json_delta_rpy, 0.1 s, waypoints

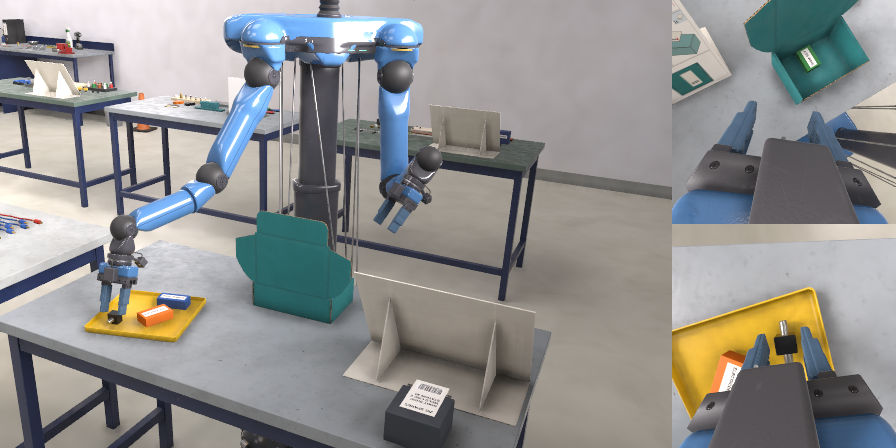R 479 -659 47, 33 -16 -93, -44 -90 0, 44. L 457 107 263, 17 -57 -80, -96 -27 -2, 70. Base. Camera 2146 -393 894, -92 19 -34, 19 98 4

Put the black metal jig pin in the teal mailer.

{"right": {"position": {"x": -0.7, "y": 0.5, "z": -17.9}, "rotation": {"roll": -0.4, "pitch": -0.1, "yaw": 0.2}}, "left": {"position": {"x": 0.6, "y": 0.2, "z": 0.1}}, "base": {"forward": 0.0, "left": -0.1, "turn_left": 0.0}}
